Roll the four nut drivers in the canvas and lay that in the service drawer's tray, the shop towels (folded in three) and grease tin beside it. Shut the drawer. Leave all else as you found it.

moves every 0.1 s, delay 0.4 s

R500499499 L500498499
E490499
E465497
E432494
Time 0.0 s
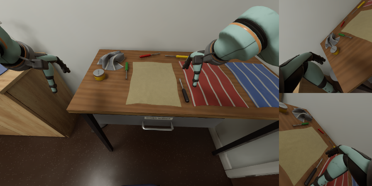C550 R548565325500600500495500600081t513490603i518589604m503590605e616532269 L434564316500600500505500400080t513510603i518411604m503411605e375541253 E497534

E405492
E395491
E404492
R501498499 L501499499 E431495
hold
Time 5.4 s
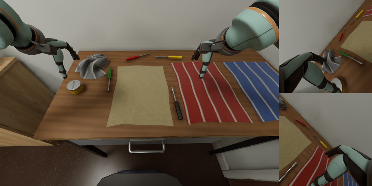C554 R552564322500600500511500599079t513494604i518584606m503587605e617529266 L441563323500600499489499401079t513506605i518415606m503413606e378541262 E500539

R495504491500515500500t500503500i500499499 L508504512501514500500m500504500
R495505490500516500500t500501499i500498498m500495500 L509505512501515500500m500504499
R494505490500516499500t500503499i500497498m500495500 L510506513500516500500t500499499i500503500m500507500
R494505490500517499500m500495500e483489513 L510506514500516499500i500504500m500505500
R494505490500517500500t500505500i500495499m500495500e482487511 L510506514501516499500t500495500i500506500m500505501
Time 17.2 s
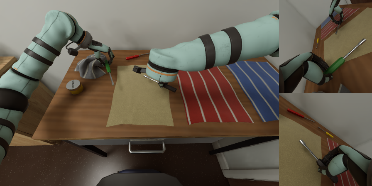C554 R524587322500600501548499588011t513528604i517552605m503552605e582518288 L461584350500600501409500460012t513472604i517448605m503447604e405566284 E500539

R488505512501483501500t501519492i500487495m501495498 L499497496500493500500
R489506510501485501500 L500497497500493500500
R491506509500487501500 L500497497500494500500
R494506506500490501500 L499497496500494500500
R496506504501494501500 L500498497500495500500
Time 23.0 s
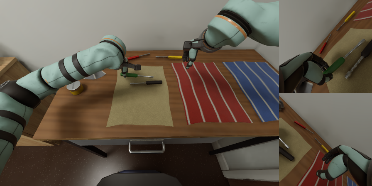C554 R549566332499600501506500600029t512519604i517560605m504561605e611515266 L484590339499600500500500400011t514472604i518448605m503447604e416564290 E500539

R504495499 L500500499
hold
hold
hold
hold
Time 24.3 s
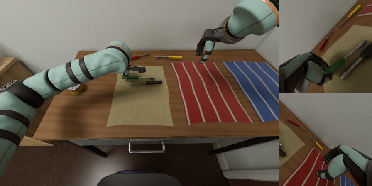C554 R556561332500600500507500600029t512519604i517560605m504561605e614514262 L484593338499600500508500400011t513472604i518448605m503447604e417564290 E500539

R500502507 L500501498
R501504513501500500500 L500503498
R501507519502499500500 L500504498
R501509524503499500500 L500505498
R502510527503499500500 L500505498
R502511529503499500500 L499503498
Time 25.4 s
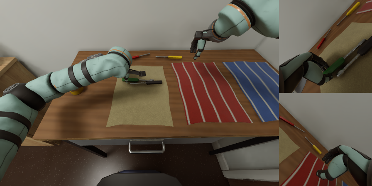C554 R558569349500600504506496600029t512519604i517560605m504561605e609520271 L484597338499600500508500400011t513472604i518448605m503447604e417567289 E500539

R499513523 Lt500495499i500503500m500501500
R499511520502500499500 Lt500501500i500499500m500499500
R499508515 Lt500501500m500499500
R499505510 Lt500502500i500498500m500498500
Li500498500m500498500
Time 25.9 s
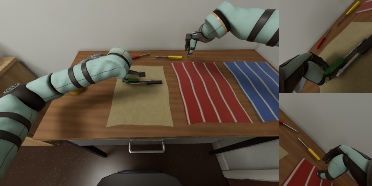C554 R558577365500600507506493600029t512519604i517560605m504561605e602527280 L484598337499600500508500400012t513472604i518448605m503447604e417567289 E500539

hold
Lt500502500
Lt500502500
Lt500502500i500499500
Lt500502500
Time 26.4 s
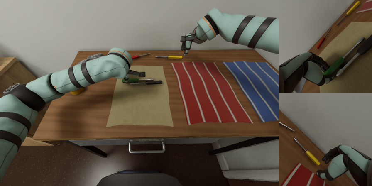C554 R558581372500600508506492599029t512519604i517560605m504561605e598529283 L485598337499600500508500400017t513475604i518446605m503445605e417567289 E500539

Li500499500
R499499500 L500495499
R499500502t500499500i500501500 L500491499i500499500m500499500
R499501504 L499487500
R499502505499500500500 L499484500t500501500i500499500
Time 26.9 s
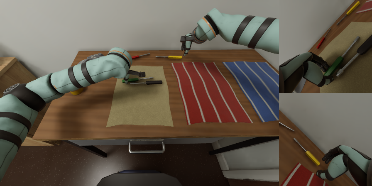C554 R558581372500600509506491599029t512519604i517560605m504561605e598529283 L484598337499600500508500400021t512477604i518444605m503444605e417567289 E500539

R500503505 L500483500
R500503506 L500485501t500502500i500498500m500498500
R499503506500500500500 L500488509501498500500
R499503507 L501491519501496500500t500502500i500498500m500498500
R499504508499500500500 L501493531502494500500
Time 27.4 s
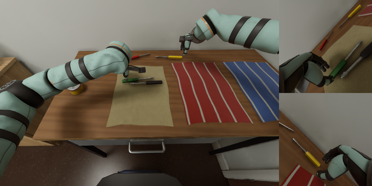C554 R558583375500600507506493600030t512518604i518561605m504561605e596531285 L485591338499600500508500400022t512478604i518443605m503443605e417563290 E500539

R500504508 L502493541503492500500t501502500i500498500m500498500
R499504507 L502494547503491500500
R500504507500500500500 L502494548503491501500t500502500
R499504506 L502495541503492501500
R499503504 L502496533503493500500
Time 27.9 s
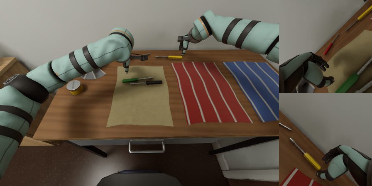C554 R558586379500600506505494600030t512518604i518561605m504561605e592534288 L485587352499600502517502402027t512480604i518441605m503441605e425560293 E500539

R499503502 L501499525503494500500
R499504501 L501502517502496500500
R499504501 L501505513502497500500
R499504501 L500508512502497500500
R499504501 L500510510501497500500
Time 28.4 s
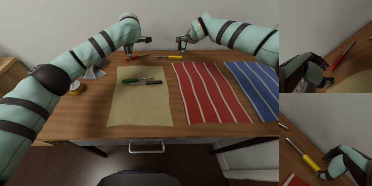C554 R557589383500600506505494600030t512518604i518561605m504561605e588537290 L487586374498600504532504405030t512482604i518439605m503439605e442554296 E500539

R499503500 L500509508501497500500
R499502499 L500506505
L499503501501499500500
R499499498 L498500499
hold
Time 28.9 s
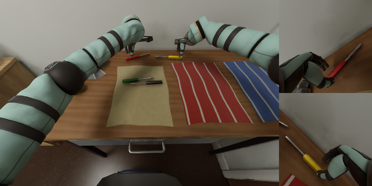C554 R557592384500600505505495600030t512518604i518561605m504561605e586539290 L487591380497600504537505407030t512482604i518439605m503439605e452552295 E500539

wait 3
L499499497
L499499496
hold
hold
L498498497
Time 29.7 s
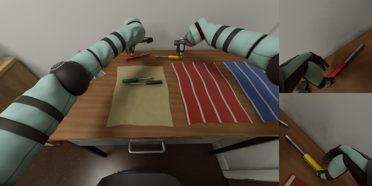C554 R557593384500600506505494600030t512518604i518561605m504561605e586539291 L487592382497600505538506408030t512482604i518439605m503439605e454552295 E500539

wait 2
R499499498 L499500497
R499501497 L499502497
R499504497499500500500 L498504498499500499500
R500506498 L498506498
R499506498 L499507498
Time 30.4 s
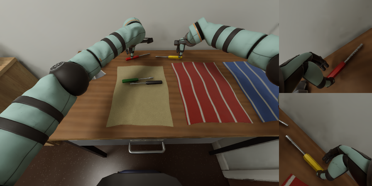C554 R557593384500600506506494600030t512518604i518561605m504561605e586539291 L487592381497600505538506408030t512482604i518439605m503439605e454553295 E500539

R499506498499500500500 L499507498499501500500
R499504498 L499505497
R499502498 L498502497
L498500497
L499499497
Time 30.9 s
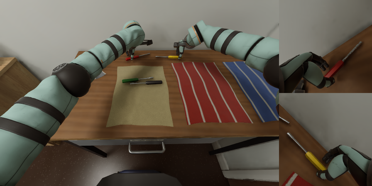C554 R557597384500600504505496600030t512518604i518561605m504561605e586541291 L487596382498600504537504407030t512482604i518439605m503439605e456554294 E500539

R499498498
Rt500501500 Lm500499500
Ri500499500m500499500 Lt501496500i500502500m500501500
Rt500503500i500497500m500498500 Lt500499500
Rt501503500i500498500m500499500 Lt500498500m501500500
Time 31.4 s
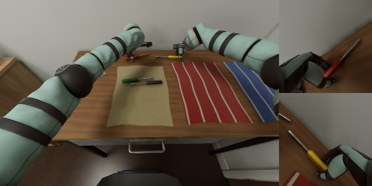C554 R557598384500600504505496600030t512518604i518561605m504560605e585542291 L487598382498600503537504407030t513482604i518440605m503439605e456554294 E500539

Rt501511498i500493499m500497500 Lt501490498i499507498m501503499
Rt500501500i500499500m499500500 Lt500500501i499500500m500501500
Rt500508498i500494499m500497499 Lt500493499i500505499m500503500
Rt500496501i500501500m500499500 Lt499503501i500498501m500500501
Rt500499501i500499501m500498501 Lt500498499i500500501
Rt500496501i500502501m500497501 Lt501492498i500504499m500502499
Rt500504499i500497499m500499499 Lt500499500i500503500m500505500
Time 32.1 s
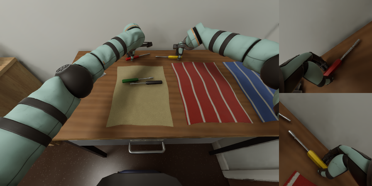C554 R557598384500600504505496600019t513525604i518555605m504557605e585542291 L488598382498600503537504407020t513476604i518444605m504442605e456554294 E500539

Rt501515496i500490497m500495498 Lt500500501
Rt500503500i500497500m500499500 Lt500502501i500499500m500499500
Rt501507498i500494499m500497500 Lt501492498i500505499m500500499
Rt502514495i499489496m500494498 Lt502483494i500510496m500503498
Rt502520492i499485494m500492497 Lt502478492i499515495m500507498
Rt502516494i499489496m500494498 Lt501483494i499513496m500506499
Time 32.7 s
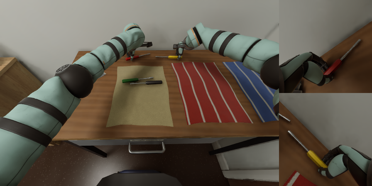C554 R557598384500600504505496600014t513527604i518553605m504554605e585542291 L487598382498600503537504407016t513475604i518446605m504445605e456554294 E500539

Rt501511497i500492498m500496499 Lt501490496i499509497m500503499
Rt501505499i500495499m500498500 Lt500495499i500506499m500501500
Rt500503499i501497499 Lt500499500i500503499m500499500
Rm500498499
hold
Lt501496499i500504499m500502500
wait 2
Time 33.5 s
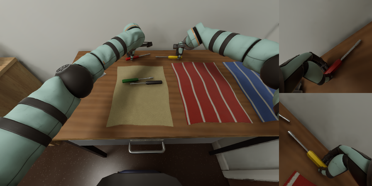C554 R557598384500600504505496600013t513527604i518552605m503553605e585542291 L488598382498600503537504407013t513472604i517447605m504446605e457554294 E500539

R499497498 L498497497t500496499
R499494498 L498494496
R499490497 L498490496
R498487496 L498487495
R498487496 L497486495t500497500i500502500
R497488496t500502500i499498500 L497487495t500497499i500502500m500501500
R495491493t500496502i500502501m500500501 L496489494t500503501i500498501
R496495493t500499502i500500501m500497501 L496494495500501500500t500500501i500501501m500504500
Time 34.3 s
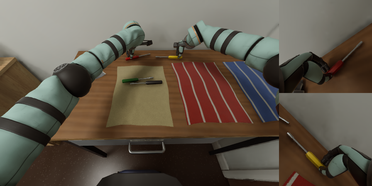C554 R557595384500600504506496600007t513530603i518549604m503551604e586540291 L487595381498600503537504407007t513469603i517450604m504447605e455553295 E500539

R497497496t500500501i500499501 Lt500501502i500502501m500504501
Rt500503501m500496501 Lt500499501
R500499498t500504500i500496500m500495500 Lt500497500i500505500m500504500
Rt500504500i500496500m500495500 Lt500495500i500505500m500505500
Rt499500500i500499500m500500499 Lt500501500i500499500m500501500
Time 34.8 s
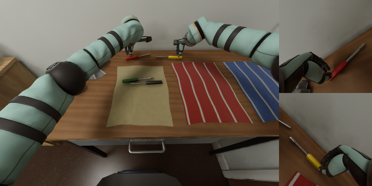C554 R556592382500600504506496600007t513529604i518549605m503549605e587537290 L486591380498600503536504407005t513469604i517451605m504450605e451553295 E500539

R499498499t500499500i500501500m500502500
Rt500496500i500503500m500505500 L499499498m500497500
R499499500499500500500t500495500i500505500m500505500 L500500499499501499500t500505500i500495500m500495500
R500499501t500497500i500503500m500503500 L500500499t500503500i500497500m500497500
R500500501499500500500t500493500i500507500m500507500 L500501500499501499500t500508500i500492500m500493500
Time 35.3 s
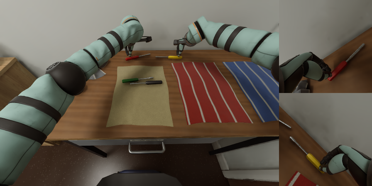C554 R556592382500600504505496600001t513532605i518546605m503546605e587538290 L486591380498600503536504407001t513467604i517454605m504454605e451553295 E500539

R500500501499500500500t500497500i500503500m500503500 L501501500499502499500t500503500i500497500m500498500
R500500500499500500500t500492500i500508500m500507500 L500501499499501499500t500507500i500493500m500493500
R499500500499500499500t500497500i500502500m500502500 L500501499499501499500t500502500i500498500m500498500
R499500500499500499500t500493500i500507500m500507500 L500501498t500507500i500493500m500493500
R500500500 L499501498499500500500t500506500m500494500
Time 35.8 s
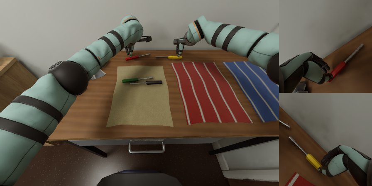C554 R556593383500600502505498600015t513526605i518553605m503553605e585538291 L487592381499600501534501406014t513474604i517447605m504447605e454552295 E500539

R500501499 L499502497m500495500
R499502498 L499503497
R499503498 L498504497
R499503498 L498504496
R499504498 L498504496
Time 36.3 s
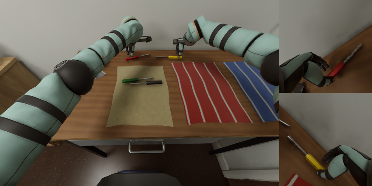C554 R556594384500600500505500600029t512519605i518560605m503561605e583540292 L488594382500600499533499406029t513481604i517440605m503439605e459551294 E500539

R499504498 L498504496
R499504498 L498503496
R500503498 L499503496
R500501498 L499502496
R499500498 L498500496
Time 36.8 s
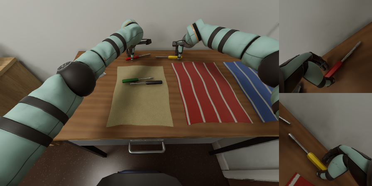C554 R556597384500600500505500600030t512518605i518561605m503561605e583541292 L488598383500600499533499406030t513482604i517439605m503439605e459552294 E500539

hold
hold
Rt500501500 Lt500499500i501500500m500501500
Ri500499500m500499500 Li501501500
Ri500500501m500500501
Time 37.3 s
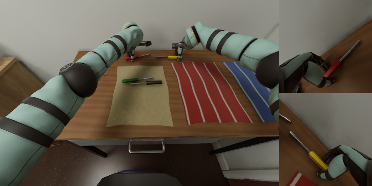C554 R556599384500600500505500600030t512518605i518561605m503561605e583542292 L488599383500600499533500406029t513482604i518439605m504439605e460552294 E500539

Ri500498500m500499500 Lt500499500i500501500
Rt501507499i500497500m500498500 Lt500492498i499505499m500502499
Rt501514497i500492498m500495499 Lt501485497i499509498m500505499
Rt502521494i500488497m500493498 Lt502480494i499513497m500507498
Rt502518494i500488497m500493498 Li500511497m500506498
Ri499490497m500494498 Lt501488496i500510497m500506499
Rt501513496i499490497 Li500510497
Ri499490497 Lt501487496i500511497
Rt501514495i500489497 Lt501486495m500505498
